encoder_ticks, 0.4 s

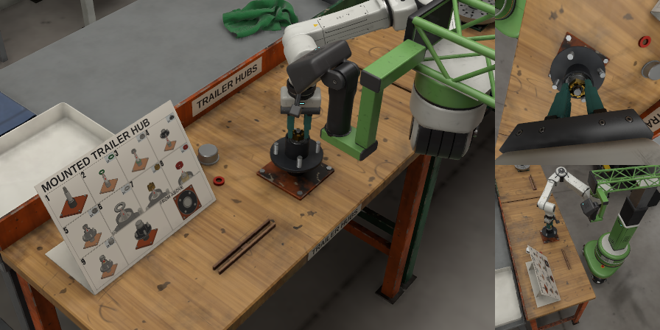R joints 60 100 -100 117 -85 76 -77, 705 -18 144, 0 0 -100, 73 68 0, 29. Torso joints 442. Base. Camera -146 1054 1280, 51 -53 -68, -72 -69 0
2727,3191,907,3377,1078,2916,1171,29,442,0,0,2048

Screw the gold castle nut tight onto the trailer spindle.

2724,3212,891,3378,1091,2890,1760,20,442,0,0,2048
